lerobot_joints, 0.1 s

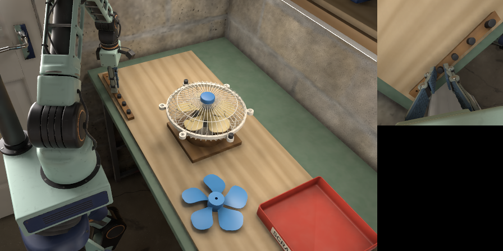R joints -63 45 -4 96 4 39 87, 291 458 49, 0 0 -100, -50 -87 0, 21. Torso joints 393. Base. Camera 6 -619 913, 36 61 -70, 88 -47 5
{"j1.pos": -62.9, "j2.pos": 45.0, "j3.pos": -3.6, "j4.pos": 95.8, "j5.pos": 4.1, "j6.pos": 39.2, "j7.pos": 87.0, "grip.pos": 15, "t1.pos": 392.9, "forward.pos": 0.0, "left.pos": 0.0, "turn_left.pos": 0.0}

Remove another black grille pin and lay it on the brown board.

{"j1.pos": -63.0, "j2.pos": 45.0, "j3.pos": -3.6, "j4.pos": 95.8, "j5.pos": 4.1, "j6.pos": 39.3, "j7.pos": 87.0, "grip.pos": 21, "t1.pos": 392.9, "forward.pos": -0.1, "left.pos": -0.2, "turn_left.pos": 0.0}
